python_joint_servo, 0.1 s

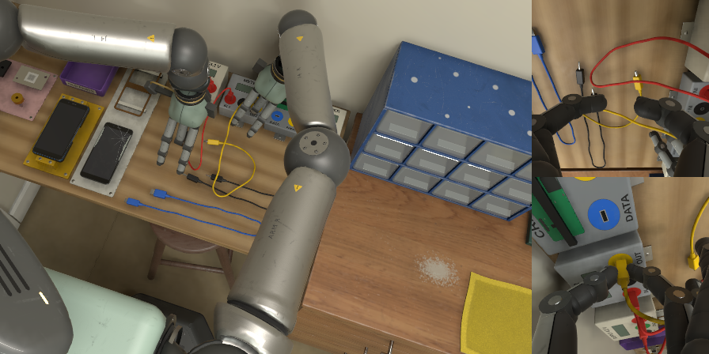R joints 88 10 -108 38 -71 27 -46, 686 -115 63, -4 27 -96, -98 18 9, 4, tips 0 -10 142, 23 78 145, 0 12 147, -23 78 145. L joints 103 4 -113 81 -71 16 -19, 548 -6 109, -1 0 -100, 99 -11 -1, 24, tips 0 22 129, 23 -102 129, 0 -20 130, -23 -102 130. Torso joints 742. Base. Camera 76 -232 1126, 38 4 -92, 31 -95 9
right.servo_j([1.540, 0.174, -1.877, 0.669, -1.232, 0.478, -0.811])
right.gripper.move(0.004)
right.move_thumb(0.000, -0.010, 0.142)
right.move_index(0.023, 0.078, 0.145)
right.move_middle(0.000, 0.012, 0.147)
right.move_ring(-0.023, 0.078, 0.145)
left.servo_j([1.791, 0.074, -1.969, 1.415, -1.231, 0.278, -0.335])
left.gripper.move(0.024)
left.move_thumb(0.000, 0.022, 0.129)
left.move_index(0.023, -0.102, 0.129)
left.move_middle(0.000, -0.020, 0.130)
left.move_ring(-0.023, -0.102, 0.130)
torso.move(0.742)
base.move(0.000, 0.000, 0.000)

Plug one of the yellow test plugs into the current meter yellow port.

right.servo_j([1.524, 0.164, -1.891, 0.648, -1.220, 0.479, -0.816])
right.gripper.move(0.000)
right.move_thumb(0.000, 0.014, 0.128)
right.move_index(0.023, 0.079, 0.145)
right.move_middle(0.000, -0.033, 0.115)
left.servo_j([1.790, 0.071, -1.971, 1.407, -1.232, 0.282, -0.339])
left.move_thumb(0.000, 0.023, 0.129)
